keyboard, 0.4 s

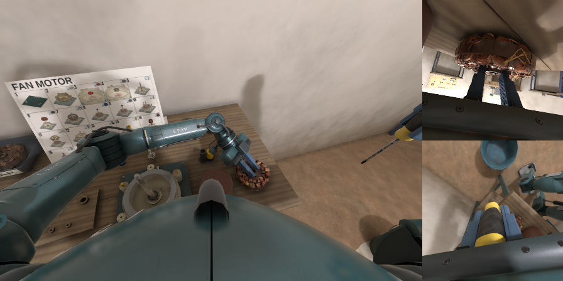R 390 200 202, -3 100 1, -35 0 -94, 29. L 144 453 249, 66 59 -46, 58 0 82, 23. Base. Head 0 50. Camera 493, 0 77 64, 100 0 0

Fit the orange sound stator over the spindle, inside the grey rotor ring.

R> x28 L> r6 w1 x23
